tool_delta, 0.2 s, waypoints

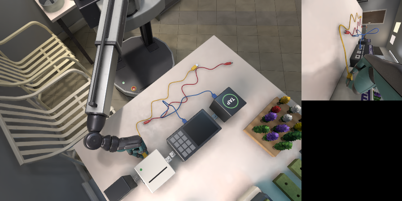R -123 862 54, 48 65 -59, 79 -3 61, 0, tips 16 37 121, 16 63 122, 7 33 70, -8 29 64, -17 31 56. Base. Camera 906, -10 94 33, 99 10 0

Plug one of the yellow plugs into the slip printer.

R497502506503500502500t503528486i505472489m500500500r500500499l501500501 B500500500
